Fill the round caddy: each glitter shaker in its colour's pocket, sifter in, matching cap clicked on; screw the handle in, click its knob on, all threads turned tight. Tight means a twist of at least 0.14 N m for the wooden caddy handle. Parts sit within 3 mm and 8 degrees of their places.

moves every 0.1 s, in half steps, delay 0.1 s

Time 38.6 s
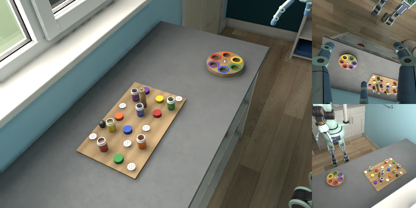C546 R616632467500600499437500422142t500418647i571541647m429541647e661529405

hold
B501502497
B503508490
B506516480
B508523471
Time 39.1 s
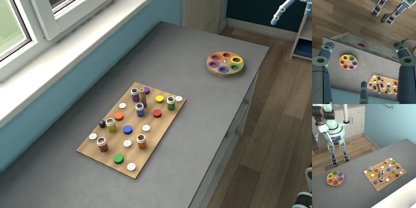C546 R616632468500600499435499424142t500418647i571541647m429541647e660529404

B510528465
B511531461
B511531461
B511529463
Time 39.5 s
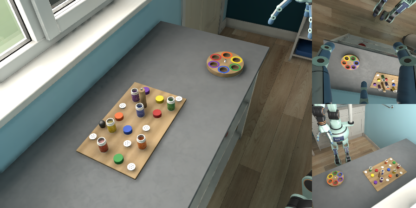C546 R613632467500600499427499432142t500418647i571541647m429541647e648529399

B509524470
B507518477
B504510487
B502505493
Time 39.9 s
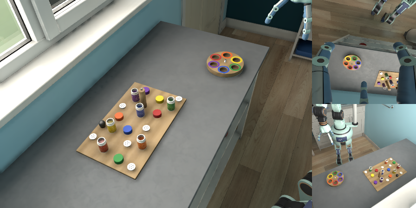C546 R611632467500600499422500437142t500418647i571541647m429541647e642529396

B500506493
B501512485
B503521476
B504527469
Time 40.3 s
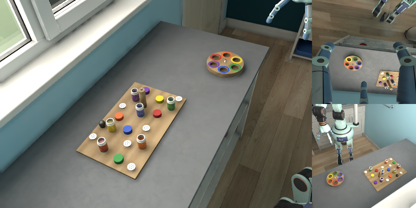C546 R611632466500600499420499440142t500418647i571541647m429541647e640529395

B505531465
B505532463
B505531464
B504526469
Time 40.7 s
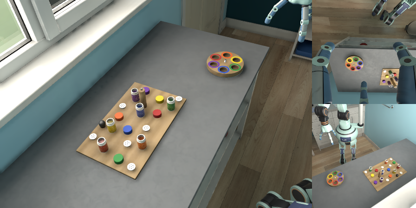C546 R609632463500600499414499449142t500418647i571541647m429541647e630529390

B503521475
B502515483
B501507492
B500504495
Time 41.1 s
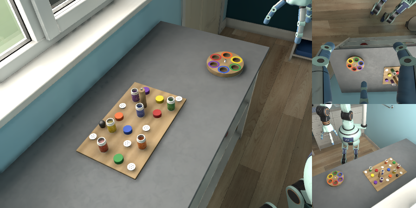C546 R607632462500600499411500455142t500418647i571541647m429541647e623529387

B500509490
B501517481
B502525474
B502530469
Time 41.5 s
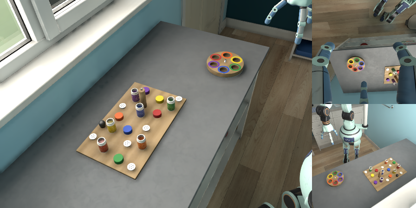C546 R607632461500600499409499459142t500418647i571541647m429541647e620529386

B502531467
B502530468
B502527471
B501522477
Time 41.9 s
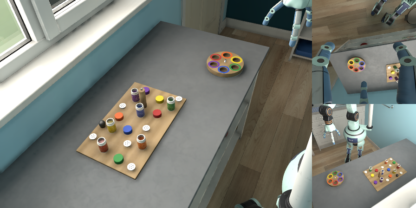C546 R603632457500600499405500469142t500418647i571541647m429541647e608529381

B501515484
hold
B502505499
B506511500
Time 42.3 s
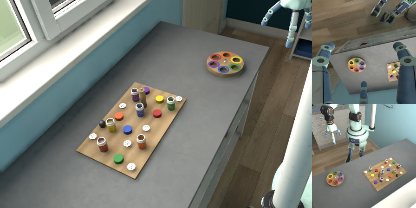C546 R602632457500600499404500471142t500418647i571541647m429541647e604529380

B509520500
B511525500
B511525500
B509520500
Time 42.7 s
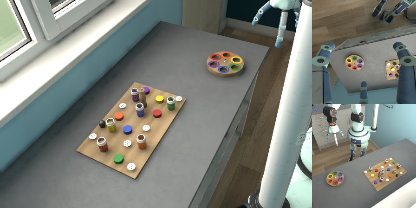C546 R591632458500600499404500471142t500418647i571541647m429541647e593529381

B505511500
hold
hold
hold
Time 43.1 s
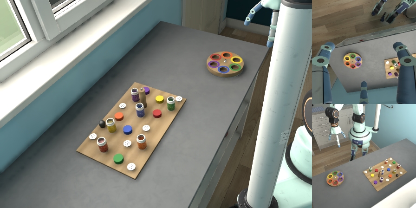C546 R588632459500600499404500471142t500418647i571541647m429541647e590529382

hold
hold
hold
hold
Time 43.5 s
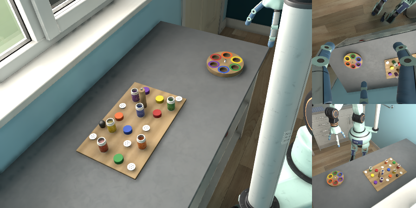C546 R588632459500600499404500471142t500418647i571541647m429541647e590529382

R495504499t500507500i494497500m506497500
R485510497500502500500t500512500i490494500m510494500
R473518497t500511500i490494500m510494500
R465524495500502500500t500509499i491495499m509495499
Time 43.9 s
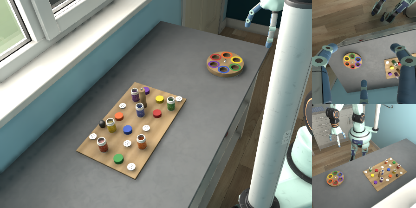C546 R586633458500600499404500472130t500427647i563537647m437537647e590529382

R454532492500504500500t500506500i491495500m509495500
R446536490501506502500t500505500i490495500m510495500
R441538491501506502500t500506500i490494500m510494500
R441540491500504500500t500507500i490494500m510494500
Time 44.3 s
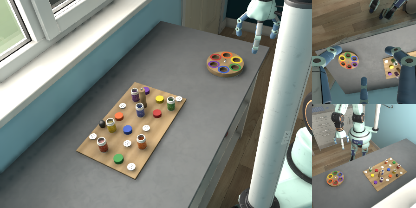C546 R576640457500600499403500475108t500435647i552531647m448531647e588530384

R442540492500504500500t500508500i490494500m510494500
R442540492501506502500t500508500i490494500m510494500
R441540491501506502500t500508500i490494500m510494500
R440540489501504502500t500508500i490494500m510494500
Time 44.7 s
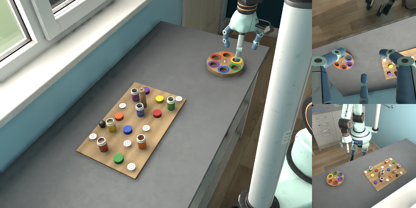C546 R563649455500600500402500479084t500444647i541524647m459524647e584532389

R441540491501504502500t500508500i489494500m511494500
R441538491498506501500t500510500i490494500m510494500
R441538491498506501500t500512500i495497500m505497500
R441540491501506502500t500512500i496498500m504498500
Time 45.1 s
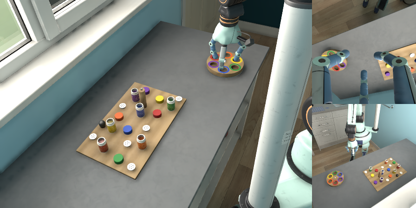C546 R548659452501600499401501483057t500457647i529516647m471516647e576537396

R441540491t500512500i498499500m502499500
R441540491501504502500t500503499i493496498m507496498
R441540491501506502500t500511496i482490493m518490493
R442538492501506502500t500504499i496498499m504498499
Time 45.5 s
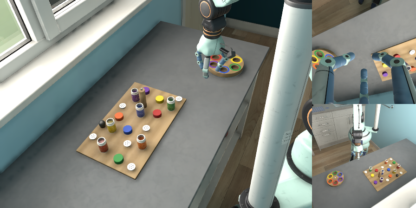C546 R537667451500600500401500487045t500466646i525514646m475514646e571540400

R442538492500504500500t500511498i491495497m509495497
R441540491500504500500t500498502i510506503m490506503
R441540491501506502500i509505503m491505503
R443538490499506503500
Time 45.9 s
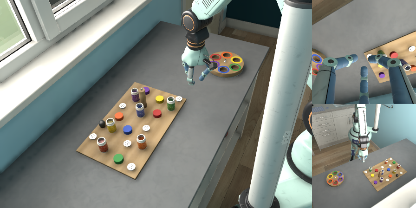C546 R524675449501600500400501490032t500473645i519511644m481511644e562547404

R443540490499504503500
R444538491501504502500
R447536492500504500500
R454532492500504500500
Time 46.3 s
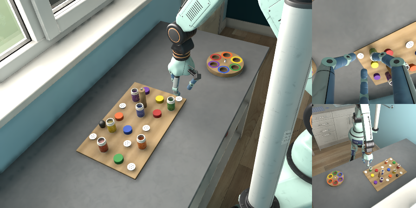C546 R512684447500600500400500494045t500470646i526515647m474515647e553554407

R461526493501504502500
R469520495
R479514496
R487508498500502500500
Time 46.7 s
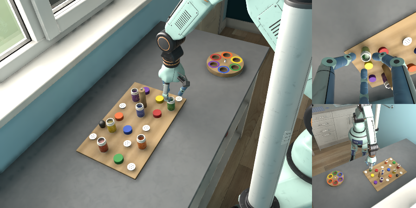C546 R504689445500600500400500496045t500470646i526515647m474515647e546559408

R493504500
hold
hold
hold
R502512499
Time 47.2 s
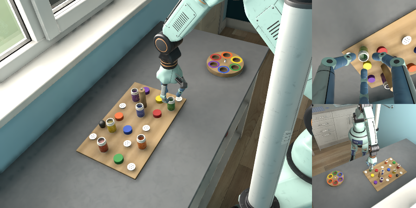C546 R503690445500600500400500497045t500470646i526515647m474515647e545561409

R504524500
R504532500
R503534501
R500528500
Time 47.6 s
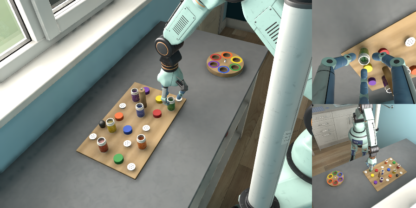C546 R503694445500600500400500497045t500470646i526515647m474515647e544563410

R500518500
R500510500501500502500
hold
hold
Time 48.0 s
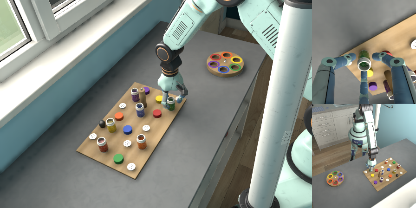C546 R503699445500600500400500497045t500470646i526515647m474515647e543566411

hold
Rt500504500i495497500m505497500
hold
Rt500504501
Rt500504501i495497500m505497500
